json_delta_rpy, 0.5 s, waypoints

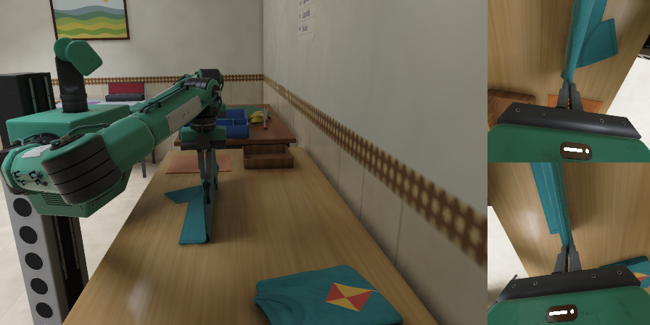R 495 -128 196, -1 0 -100, 97 23 0, 5. L 393 293 198, -1 0 -100, -97 -24 1, 3. Base. Camera 765 -989 497, -18 94 -29, 98 19 -2

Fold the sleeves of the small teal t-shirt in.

{"right": {"position": {"x": 31.9, "y": 6.7, "z": -23.5}, "rotation": {"roll": -0.5, "pitch": 2.8, "yaw": 0.0}, "grip": 0.06}, "left": {"position": {"x": 30.9, "y": 7.8, "z": -23.3}, "rotation": {"roll": -0.7, "pitch": 2.6, "yaw": -0.1}, "grip": 0.01}}
